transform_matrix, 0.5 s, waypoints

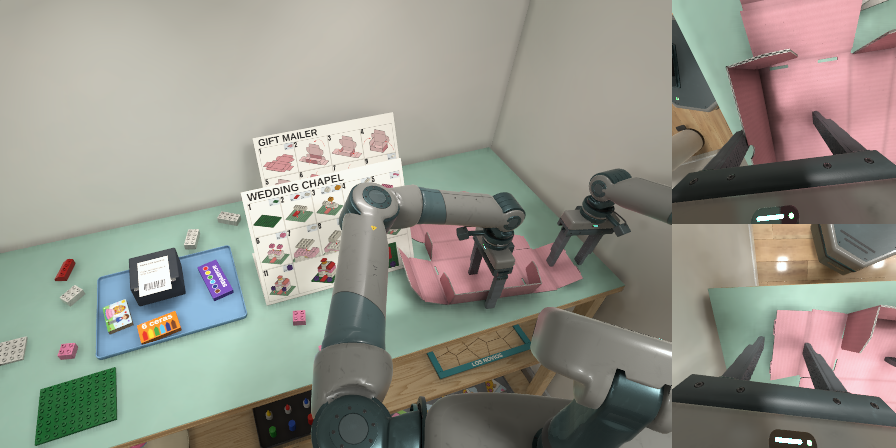R 738 -273 34, -2 8 -100, -25 96 8, 72. L 631 -46 17, -3 -1 -100, 96 28 -3, 104. Base. Camera -167 222 987, 71 10 -70, 13 -99 -1
right matrix: -0.967 -0.255 -0.020 0.738 -0.256 0.964 0.076 -0.273 0.000 0.079 -0.997 0.034; gripper: 0.072
left matrix: -0.284 0.958 -0.033 0.631 0.959 0.284 -0.006 -0.046 0.004 -0.033 -0.999 0.017; gripper: 0.104
base: 0.000 0.000 0.000

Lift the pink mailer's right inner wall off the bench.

right matrix: -0.966 -0.253 -0.041 0.738 -0.257 0.955 0.146 -0.272 0.002 0.152 -0.988 0.029
left matrix: -0.257 0.965 -0.059 0.635 0.966 0.256 -0.017 -0.051 -0.002 -0.061 -0.998 0.016
base: 0.000 0.000 0.001
